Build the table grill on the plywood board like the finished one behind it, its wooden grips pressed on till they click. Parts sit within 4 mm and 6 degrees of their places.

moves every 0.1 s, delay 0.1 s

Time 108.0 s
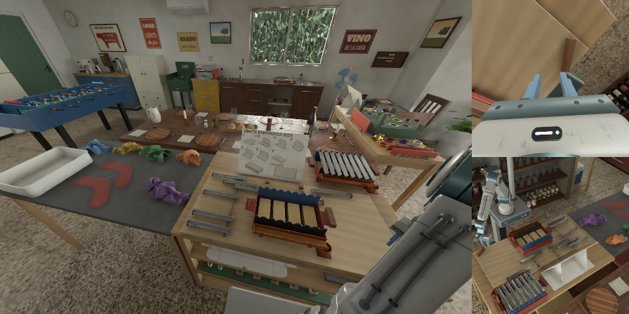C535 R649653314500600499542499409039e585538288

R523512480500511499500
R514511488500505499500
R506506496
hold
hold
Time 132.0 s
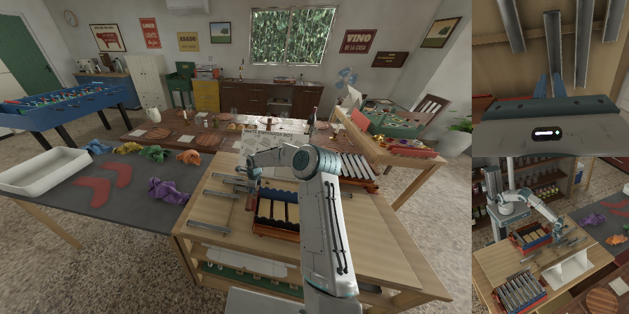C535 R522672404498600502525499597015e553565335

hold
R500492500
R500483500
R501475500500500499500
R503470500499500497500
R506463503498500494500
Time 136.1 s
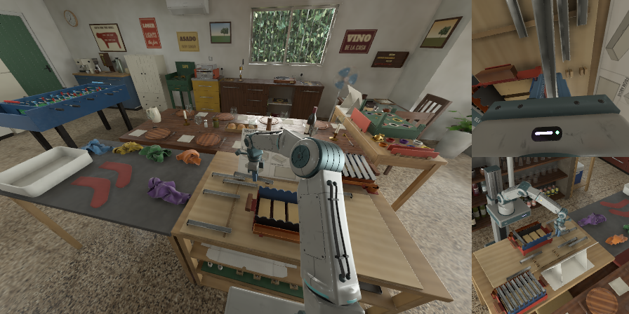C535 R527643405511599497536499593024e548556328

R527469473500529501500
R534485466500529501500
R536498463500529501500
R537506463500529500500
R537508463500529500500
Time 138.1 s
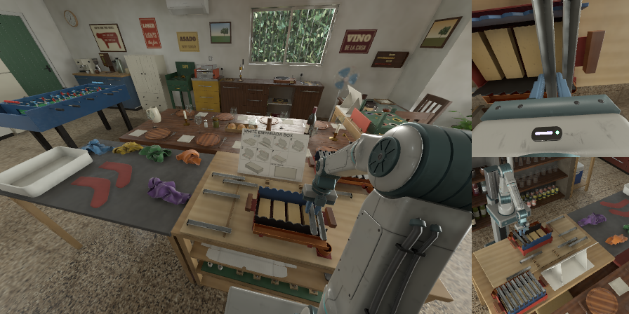C535 R579644352498600494597500477024e559530290

R500504499502500499500
R500506498
R501506499
R501505500
R501503500
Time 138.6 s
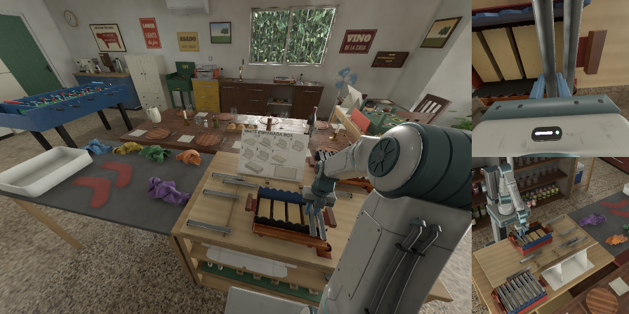C535 R579646351499600495597500477024e559530291

R501502500
R501502499
hold
hold
hold
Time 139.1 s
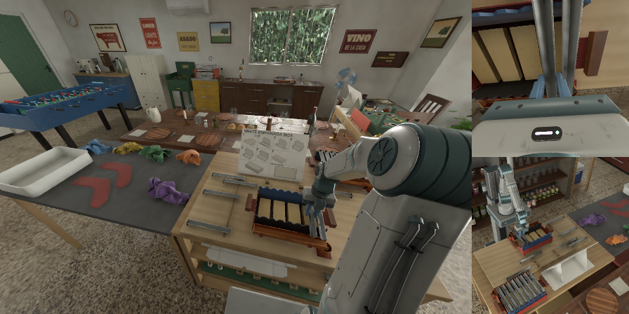C535 R580648351499600495597499477024e560531291

R500500500500500500510
R500500500500500500504
R501498500
R501492500
R499485501
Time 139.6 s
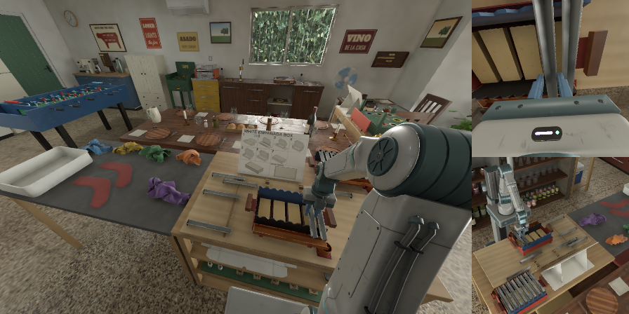C535 R580647351499600495597500477028e560531291

R500479501501501500500
R508477508501506500500
R520478520501513499500
R530485532500520499512e515510517
R536494538501528500500
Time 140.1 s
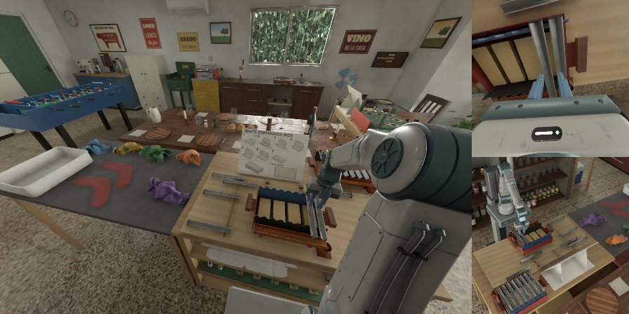C535 R585636357500600497594499465028e559529289

R539501539501532500500
R539505539501534499500
R538507540501534498500
R539508539501534498500
R539509539501533498500
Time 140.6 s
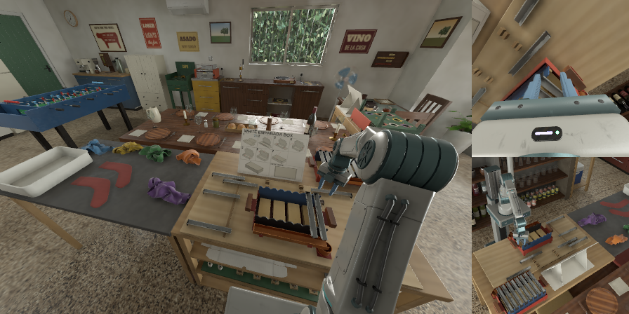C535 R605638376499600498559499419040e569540305

R539509539501533498500
R538510539501534498500
R539510538501534498500
R537512536500530498500
R533514533500525498500
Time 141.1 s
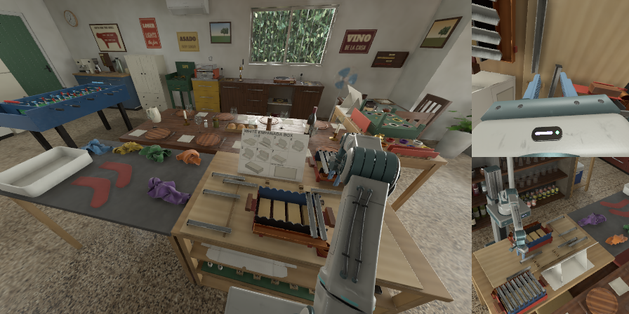C535 R625642396501600498502498400040e577560323

R523517524500517498500
R512520512501510499500
R504516503
R501508500
hold
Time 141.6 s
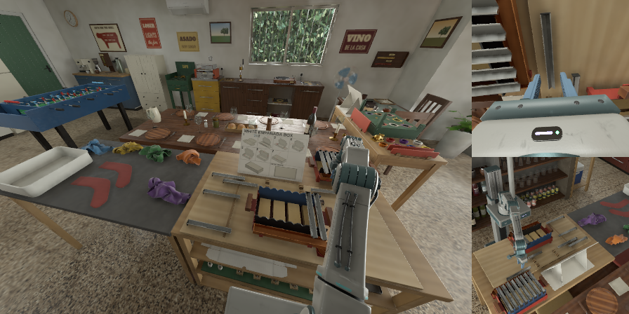C535 R634651404503600498480498402040e584579333

R500500500500501500500
R500499500
R500500500500500500500
R500506500
R501517500501500500500
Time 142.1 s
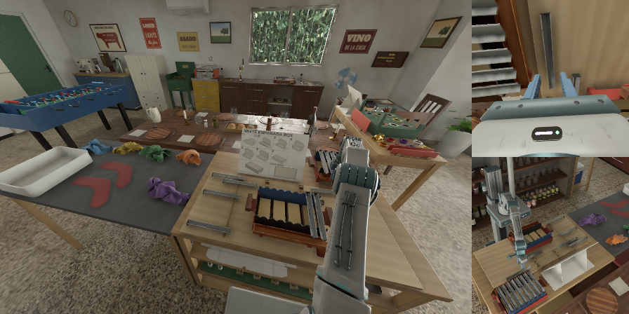C535 R634651404503600498479499402040e584579333

R502529499
R502536499501501499500
R501535500501501499500
R500530500
R500523499501500500500
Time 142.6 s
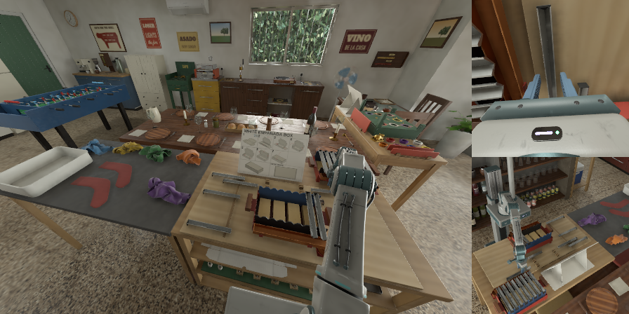C535 R634667404503600499478500402040e585583334

R500516499
R500509500
hold
hold
R500499500500500500471
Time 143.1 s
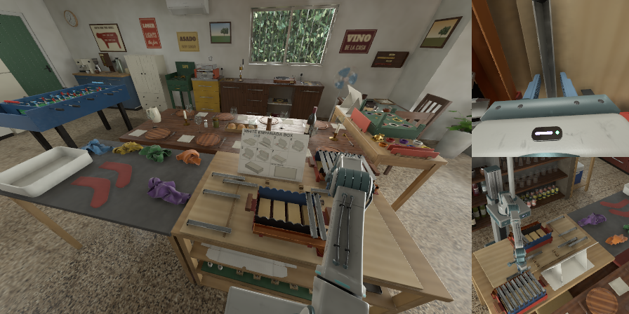C535 R634673404503600500479501402040e585586335

hold
hold
R500500500
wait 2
R500489500500499500500
R499475500500497500500
R497458498500492499500
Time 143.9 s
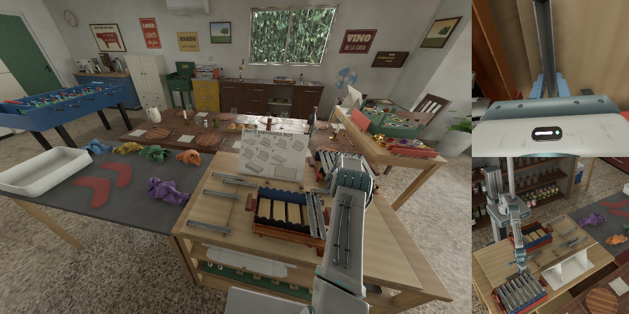C535 R634672404503600500479500402024e585585335

R493448495500486499500
R487444490500480499500
R482447484500476499500
R474454478500474499500
R468461473500474499500
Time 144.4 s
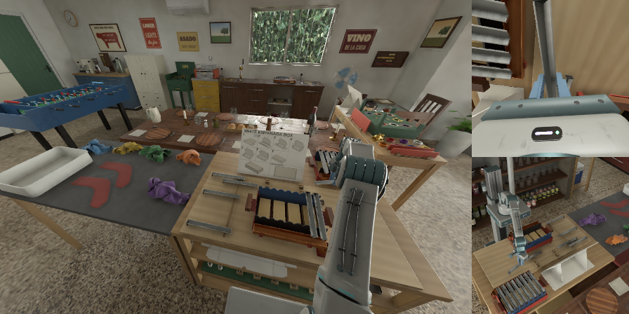C535 R629647400505600501507501400024e580567328

R462471469500474499500
R458480466500473499500
R456488464500473499500
R455492463500474500500
R455494463500474500500
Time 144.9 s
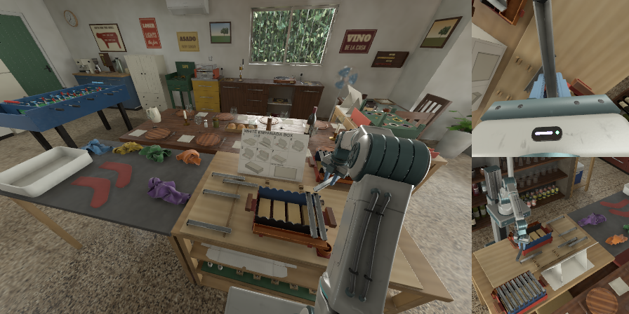C535 R610634384506600504552501415024e568543309

R455494463501474499500
R455495463501473499500
R455496463500473500500
R456499463500474500500
R458504465501477500500
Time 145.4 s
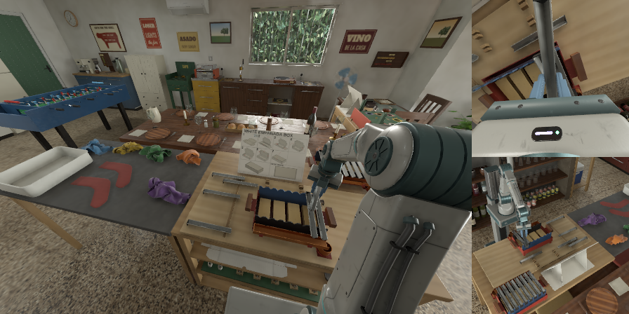C535 R586631365504600508586501449024e557529289

R466514472500482500500
R478523482500488500500
R490526493500494500500
R497521498500497500500
R500512500
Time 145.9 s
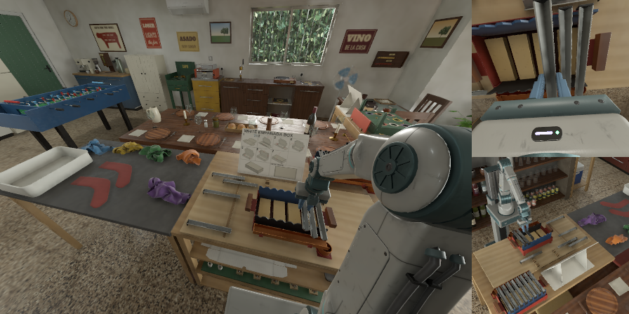C535 R571640353502600509597500476024e552526282

hold
hold
hold
hold
R501502500
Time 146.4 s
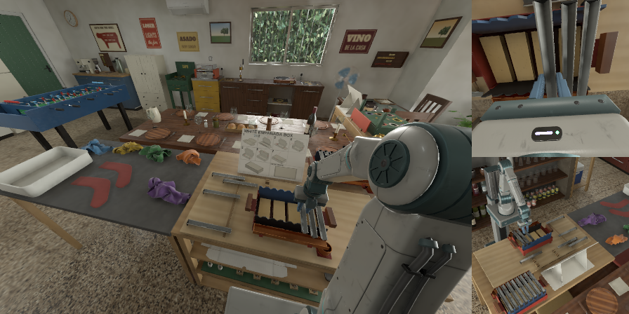C535 R571643353502600509597500477024e553527284

R501505500
R501506500
R501506500
R501505500
R501504500
